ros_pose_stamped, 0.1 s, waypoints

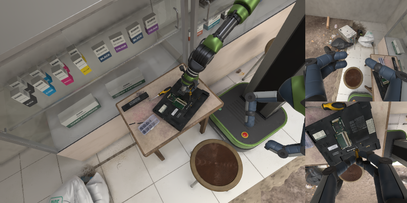R 437 -176 810, -3 -4 -100, -100 -3 4, 0, tips 0 -8 144, 12 14 146, -12 6 146. L 558 202 1234, 76 0 -64, 1 -100 1, 38, tips 0 28 129, 12 -27 130, -12 -27 130. Camera 734 207 1608, -10 -48 -87, -84 51 -18
right_pose: {position: {x: 0.4370, y: -0.1756, z: 0.8102}, orientation: {x: 0.719, y: -0.695, z: 0.003, w: 0.028}}
right_gripper: {position: 0.0004}
right_thumb: {thumb_x: 0.0000, thumb_y: -0.0076, thumb_z: 0.1445}
right_index: {index_x: 0.0115, index_y: 0.0139, index_z: 0.1463}
right_middle: {middle_x: -0.0115, middle_y: 0.0060, middle_z: 0.1457}
left_pose: {position: {x: 0.5576, y: 0.2017, z: 1.2344}, orientation: {x: 0.907, y: 0.004, z: 0.422, w: 0.001}}
left_gripper: {position: 0.0376}
left_thumb: {thumb_x: 0.0000, thumb_y: 0.0280, thumb_z: 0.1295}
left_index: {index_x: 0.0115, index_y: -0.0266, index_z: 0.1302}
left_middle: {middle_x: -0.0115, middle_y: -0.0266, middle_z: 0.1302}

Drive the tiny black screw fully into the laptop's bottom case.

right_pose: {position: {x: 0.4377, y: -0.1754, z: 0.8088}, orientation: {x: 0.718, y: -0.695, z: 0.003, w: 0.028}}
right_gripper: {position: 0.0000}
right_thumb: {thumb_x: 0.0000, thumb_y: -0.0023, thumb_z: 0.1423}
right_index: {index_x: 0.0115, index_y: 0.0038, index_z: 0.1423}
right_middle: {middle_x: -0.0115, middle_y: 0.0065, middle_z: 0.1458}
left_pose: {position: {x: 0.5579, y: 0.2020, z: 1.2335}, orientation: {x: 0.908, y: 0.004, z: 0.419, w: 0.002}}
left_gripper: {position: 0.0373}
left_thumb: {thumb_x: 0.0000, thumb_y: 0.0282, thumb_z: 0.1296}
left_index: {index_x: 0.0115, index_y: -0.0267, index_z: 0.1301}
left_middle: {middle_x: -0.0115, middle_y: -0.0271, middle_z: 0.1300}
